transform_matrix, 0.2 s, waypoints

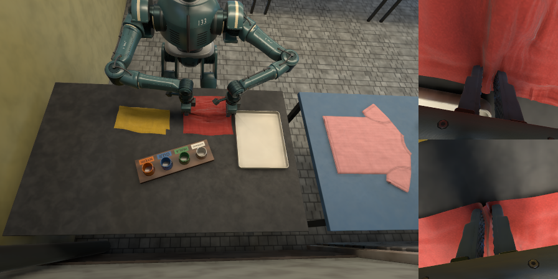R 396 -5 813, 0 -1 -100, -100 -1 0, 11. L 395 217 813, 0 0 -100, -100 0 0, 15. Base. Camera 995 28 1796, -41 8 -91, 1 100 8
right matrix: 0.007 -1.000 0.001 0.396 -1.000 -0.007 -0.006 -0.005 0.006 -0.001 -1.000 0.813; gripper: 0.011
left matrix: 0.004 -1.000 0.005 0.395 -1.000 -0.004 -0.001 0.217 0.001 -0.005 -1.000 0.813; gripper: 0.015
base: 0.000 0.000 0.000

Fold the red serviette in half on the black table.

right matrix: 0.007 -1.000 0.001 0.397 -1.000 -0.007 -0.015 -0.006 0.015 -0.001 -1.000 0.809; gripper: 0.008
left matrix: 0.004 -1.000 -0.004 0.395 -1.000 -0.004 0.001 0.218 -0.001 0.004 -1.000 0.808; gripper: 0.011
